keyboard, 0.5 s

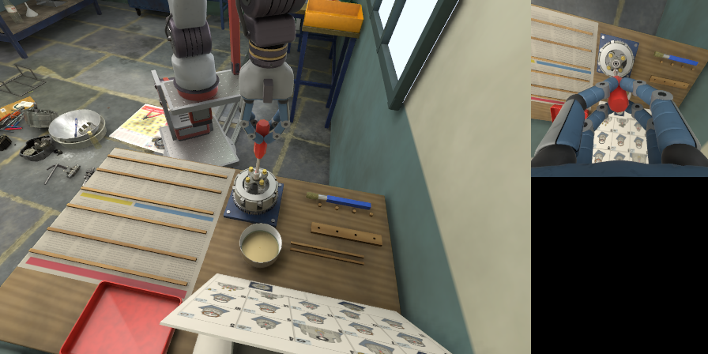R 15 343 405, 1 100 0, 100 -1 5, 1, tips 19 -9 147, 18 9 147, -18 8 146, -18 -8 146. Camera 626, 4 77 64, 100 -5 0

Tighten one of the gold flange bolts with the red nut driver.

> q64 x1
